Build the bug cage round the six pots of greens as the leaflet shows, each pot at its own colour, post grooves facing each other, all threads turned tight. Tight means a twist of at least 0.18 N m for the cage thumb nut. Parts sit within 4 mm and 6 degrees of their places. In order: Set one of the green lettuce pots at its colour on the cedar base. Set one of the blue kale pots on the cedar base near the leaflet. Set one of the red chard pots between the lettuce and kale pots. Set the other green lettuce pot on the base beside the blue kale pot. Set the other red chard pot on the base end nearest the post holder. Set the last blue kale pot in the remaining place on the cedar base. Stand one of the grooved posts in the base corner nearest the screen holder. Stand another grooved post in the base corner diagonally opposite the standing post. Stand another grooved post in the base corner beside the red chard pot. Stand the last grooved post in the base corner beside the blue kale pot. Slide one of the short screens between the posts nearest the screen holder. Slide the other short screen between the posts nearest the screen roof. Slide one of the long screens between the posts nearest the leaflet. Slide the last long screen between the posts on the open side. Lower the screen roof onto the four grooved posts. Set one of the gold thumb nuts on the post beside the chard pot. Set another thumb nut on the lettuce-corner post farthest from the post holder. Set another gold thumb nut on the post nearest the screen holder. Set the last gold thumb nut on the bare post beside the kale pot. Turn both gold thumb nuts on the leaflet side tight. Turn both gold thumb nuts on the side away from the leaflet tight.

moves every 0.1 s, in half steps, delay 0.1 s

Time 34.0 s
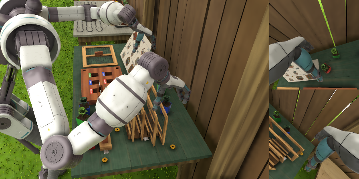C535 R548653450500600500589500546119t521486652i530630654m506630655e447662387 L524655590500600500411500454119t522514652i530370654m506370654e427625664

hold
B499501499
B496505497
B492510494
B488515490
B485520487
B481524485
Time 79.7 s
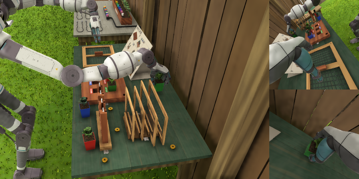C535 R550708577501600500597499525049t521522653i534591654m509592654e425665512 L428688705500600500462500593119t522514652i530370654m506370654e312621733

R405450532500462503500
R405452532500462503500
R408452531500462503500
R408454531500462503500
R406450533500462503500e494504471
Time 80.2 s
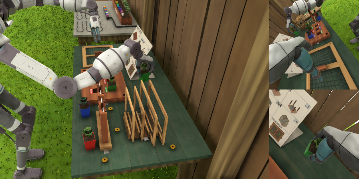C535 R524695586502600500583499556049t521522653i534591654m509592654e419674500 L427688705500600500462500593119t522514652i530370654m506370654e312621733

R405452532502462504500
R405452532502462504500
R406450533500462503500
R406450533500462503500
R406454533500462503500
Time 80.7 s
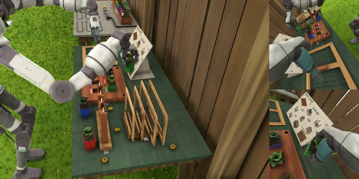C535 R499682594502600500558499581049t521522653i534591654m509592654e417675494 L428688705500600500462500593119t522514652i530370654m506370654e312621733

R406460533499462504500
R406472533499462504500
R405486532500462503500
R404496533500462503500
R404500533500462503500
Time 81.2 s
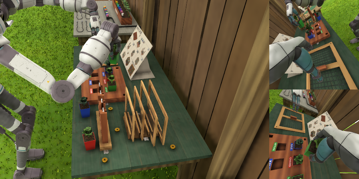C535 R473674603501600500527500596049t521522653i534591654m509592654e417676494 L428688705500600500462500593119t522514652i530370654m506370654e312621733

R405506535500462503500
R408520534499462502500
R420550528499468502500
R436576523500474503500
R453596517500480503500
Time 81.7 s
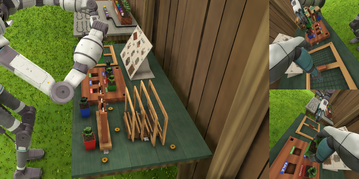C535 R449679612501600500493500600049t521522653i534591654m509592654e413680497 L427688705500600500462500593119t522514652i530370654m506370654e312621733

R465598511502486501500
R474586508502490501500
R481566506500492500500
R489536505500496500500
hold
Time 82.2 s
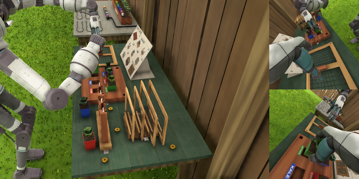C535 R439702615500600500480500598049t521522653i534591654m509592654e404690496 L428688705500600500462500593119t522514652i530370654m506370654e312621733

hold
hold
R502514501499504502500t502509499m500496499 L500500500
R502528504499506502500
R500534503
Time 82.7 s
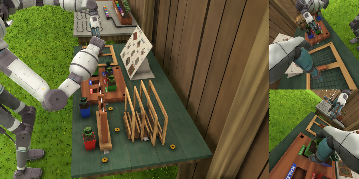C535 R439706615499600500481500598049t522522653i534591654m509592654e403691496 L427688705500600500462500593119t522514652i530370654m506370654e312621733

R500532500500502500500
R501530498
R500526500
R500516500
hold
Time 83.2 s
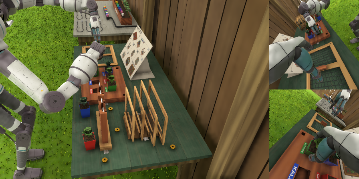C535 R439714615499600500482500598049t522522653i534591654m509592654e400694495 L428688705500600500462500593119t522514652i530370654m506370654e312621733

hold
Rt500507500i499496500m500497500
Rt500502500i500499500m500499500
Rt500499500i500501500m500501500
hold
Rt500499500i500501500m500501500
Ri500501500m500501500
Rt500497500i500503500m500503500
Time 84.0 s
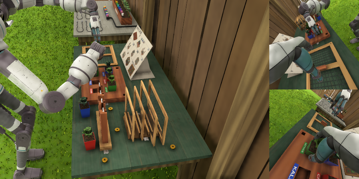C535 R439714615499600500482500598052t522520653i534592654m509593654e400694495 L428688705500600500462500593119t522514652i530370654m506370654e312621733

Rt500494500i500508500m500507500
Rm500507500
hold
Rt499499500
hold
hold
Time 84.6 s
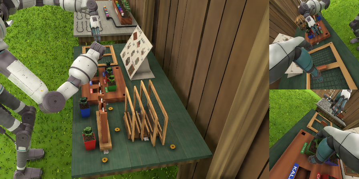C535 R439714615499600500482500598066t521514653i534600654m509601654e400694495 L428688705500600500462500593119t522514652i530370654m506370654e312621733

hold
R500474500
R500446500
R500428500
R499426502
R500430500
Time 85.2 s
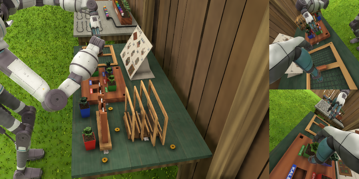C535 R439702615500600500483500598066t521514653i534600654m509601654e403691496 L428688705500600500462500593119t522514652i530370654m506370654e312621733

R500440500
R500466500
hold
hold
hold
hold
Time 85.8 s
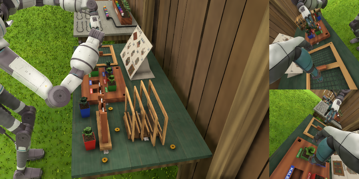C535 R439692615499600500483500598066t521514653i534600654m509601654e408687498 L428688705500600500462500593119t522514652i530370654m506370654e312621733

R500494500 L500494500
R502478501e502476497 L502478501501502498500e498506496
R503458500501500498500e503448492 L502458501e497504490
R503442500e502432491 L502444501500500497500e497496488
R500440500501500498500e500430493 L501438498e498492486
R502444501e498432493 L500442500e499488487
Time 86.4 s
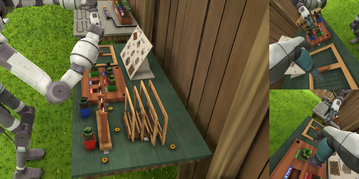C535 R440683616500600500483500598066t521514653i534600654m509601654e409677497 L428679705502600500463500593119t522514652i530370654m506370654e311621732

R501454498e492436494 L502454501501500498500e501482486
R500460500500500500500e488440493 L500462500e502482484
R500458500e488438496 L500458500e503486482
R498460499e485440497 L498462499e505490479
R498472499e480444497 L498472499500500503500e506498475
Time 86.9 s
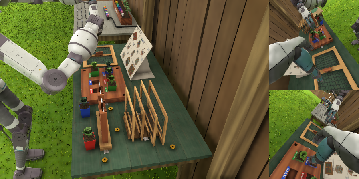C535 R440669616501600501482500598066t521514653i534600654m509601654e407659495 L428665705503600500463501593119t522514652i530370654m506370654e311617728

R497486500499500502500e474450498 L497488500e508504469
R496506499499500504500e476472499 L497508498501500506500e508518472
R496516499499500504500 L497518498e507520483
hold
hold
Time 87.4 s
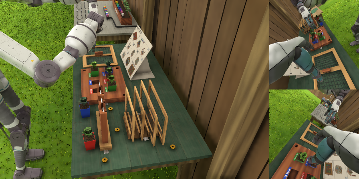C535 R439668615499600500482500598066t521514653i534600654m509601654e402650495 L427664704500600500463500593119t522514652i530370654m506370654e313620721

hold
R501500471501500498500i500501500
R503506442501498498500t500497500i500504500m500504500
R507508416501498496500t500493500i500508500m500507500
R509510400502498494500
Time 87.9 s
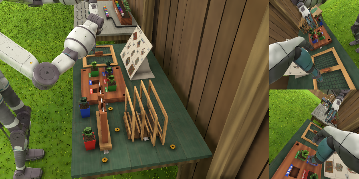C535 R439668610500600500482500598068t521514653i534602654m509602654e401650489 L427663705500600500463500593119t522514652i530370654m506370654e313620721

R509512393501498496500
R508512394501496496500
R510510395501496496500
R510512395501498496500
R510512395500498497500
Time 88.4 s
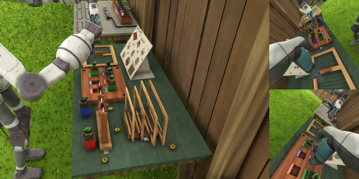C535 R442672581505600502479499598080t521508653i534608654m510608654e392650465 L428663705500600500463500593119t522514652i530370654m506370654e313619721

R510512395500498497500 L500498500
R510512395501498496500
R507514396501498496500
R507512396501496496500
R510512395501496496500
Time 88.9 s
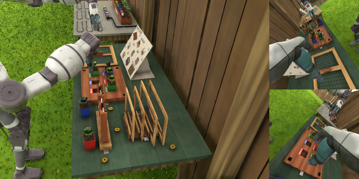C535 R445675553509600503477499597080t521508653i534608654m510608654e380646443 L428663705500600500463500593119t522514652i530370654m506370654e313619721

R511512397501498496500
R510514395500498497500
R510514395500498497500
R510512395501498496500
R510512395499498494500
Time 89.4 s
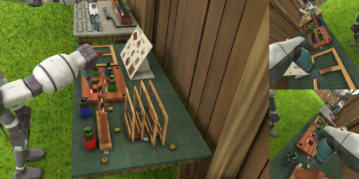C535 R447679524513599505474499597080t521508653i534608654m510608654e368639425 L428663705500600500463500593119t522514652i530370654m506370654e312619721

R510512395499498494500
R509514397501498496500
R510514395501498496500
R510512395501498496500e468460462
R510512395499498494500e470460466
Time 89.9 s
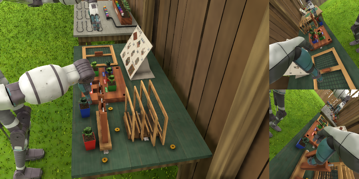C535 R450683496517598506472499596080t521508653i534608654m510608654e356629412 L427663705500600500463500593119t522514652i530370654m506370654e312619721

R510514395499498494500e476464472
R510514395499498494500
R509518397501496496500
R508522402
R508524419498498496500
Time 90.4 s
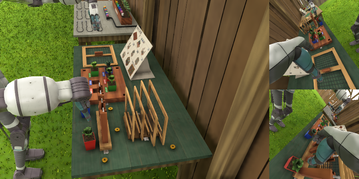C535 R452687467522597508469499595080t521508653i534608654m510608654e349620405 L427663705500600500463500593119t522514652i530370654m506370654e313619721

R506522438
R504514468498500499500
R502504491
hold
hold
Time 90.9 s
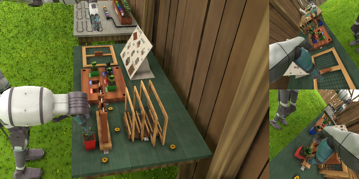C535 R454692453523597508468499595080t521508653i534608654m510608654e347620404 L427663705500600500463500593119t522514652i530370654m506370654e313619721

R502524501
R502548501
R502566501
R503570500498500499500e508530516
R500574500
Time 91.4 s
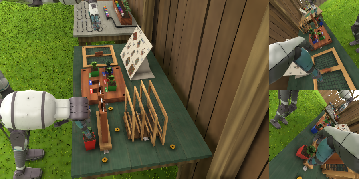C535 R454700453523597508468500595080t521508653i534608654m509608654e347625406 L427663705500600500463500593119t522514652i530370654m506370654e313619721

R500570500
R500556500
R500538500
R500518500
hold
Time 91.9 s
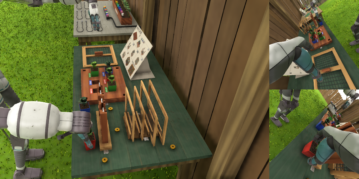C535 R454716453523597508468500595080t521508653i534608654m509608654e349633411 L428663705500600500463500593119t522514652i530370654m506370654e313619721

hold
Rt500504500i500498500m500498500
Rt500507500i500494500m500495500
hold
Rt500505500i500494500m500495500
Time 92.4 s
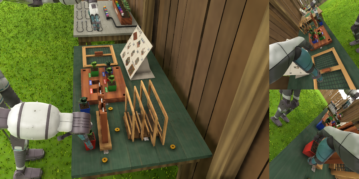C535 R454717453523597507468501595075t521511653i534606654m509606654e349633411 L427663705500600500463500593119t522514652i530370654m506370654e313619721

Rt500504500i500495500m500495500
Rt500504500i500495500m500495500
Rt500504500i500495500m500495500
Rt500504500i500495500m500495500
Rt500504500i500495500m500495500
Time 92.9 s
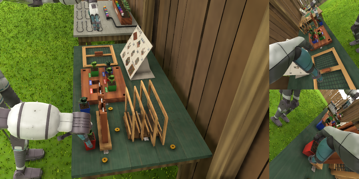C535 R454717453523597507468501595060t521518653i534598654m509598654e349633411 L427663705500600500463500593119t522514652i530370654m506370654e313619721

Rt500504500i500495500m500496500
Rt500504500i500495500m500496500
Rt500499500i499500500m499500500
Rt500503500i499499500m500499500
Rt501507499i499498499m500498499
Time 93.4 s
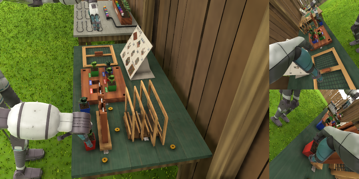C535 R454717453523597507468501595052t521521653i534592655m509593654e349633411 L427663705500600500463500593119t522514652i530370654m506370654e313619721

Rt501510499i500496499m500496499
hold
R500500500t500509499i500495500m500495499
hold
hold
R500490500
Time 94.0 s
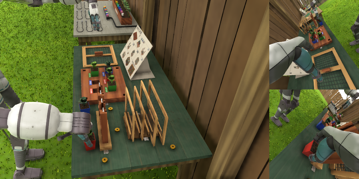C535 R454717453523597507468501595049t521523653i534592655m509592654e349633411 L428663705500600500463500593119t522514652i530370654m506370654e313619721

R500476503
R499464514
R498458530
R496448556
R496438576500502500500
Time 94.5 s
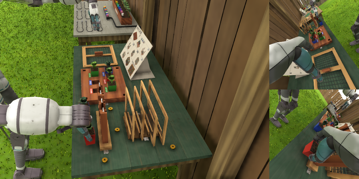C535 R454709458523597507469501595049t521523653i534592655m509592654e348630409 L428663705500600500463500593119t522514652i530370654m506370654e313619721

R495436588
R495438591502502501500e514488501
R495440591502502501500
R495436591502504501500
R493440591
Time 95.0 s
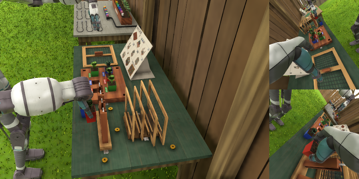C535 R453692482523597506471501596049t521523653i534592655m509592654e351627409 L428663705500600500463500593119t522514652i530370654m506370654e313619721

R495440591502502501500
R496446594502502501500
R495454598
R493472604503502500500
R495490608501504498500
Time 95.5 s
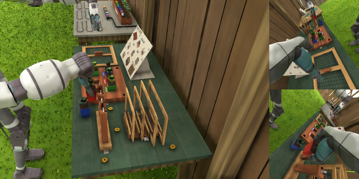C535 R451678508523597505473501596049t521523653i534592655m509592654e359631415 L427663705500600500463500593119t522514652i530370654m506370654e313619721

R496508606500504500500
R495520605502504501500
R495536601
R496548596501502498500
R494558592501502498500
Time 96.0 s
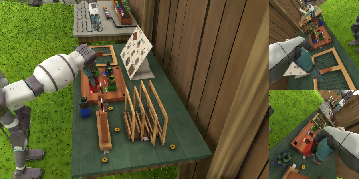C535 R450683537523597505477501597049t521523653i534592655m509592654e369643429 L428663705500600500463499593119t522514652i530370654m506370654e313619721

R494562590501504498500
R495562588
R496562586500502500500
R497556572500502500500
R498544553
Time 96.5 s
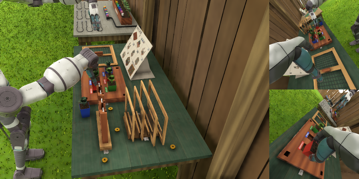C535 R449700561523597504479501598049t521523653i534592655m509592654e374656447 L428663705500600501463499593119t522514652i530370654m506370654e313619721

R498524526501502498500
R498506506
hold
hold
hold
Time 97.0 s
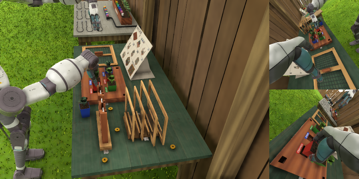C535 R449704566524597504480501598049t521523653i534592655m509592654e374660452 L427663705500600500463500593119t522514652i530370654m506370654e313619721

hold
hold
hold
hold
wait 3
R502514501500498500500
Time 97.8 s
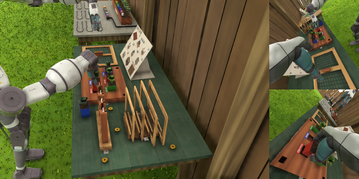C535 R449704566524597504480501598049t521523653i534592655m509592654e374660452 L428663705500600500463500593119t522514652i530370654m506370654e313619721

R500528503
R499532502
R500528500
R500528500
R500528500
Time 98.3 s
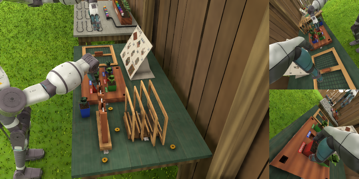C535 R449710566524597505479501598049t521523653i534592655m509592654e373661454 L428663705500600500463500593119t522514652i530370654m506370654e313619721

R500516500
hold
hold
hold
R500504500t500507499i500496499m499497500
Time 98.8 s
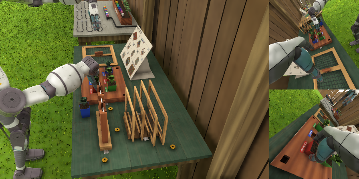C535 R449714566524597505479501598049t521523653i534592655m509592654e372662454 L427663705500600500463500593119t522514652i530370654m506370654e313619721

Rt500502500i500499500m500499500
Rt500499500i500501500m500501500
hold
Rt500499500i500501500m500501500
Ri500501500m500501500
Rt500497500i500503500m500503500
Rt500494500i500508500m500507500
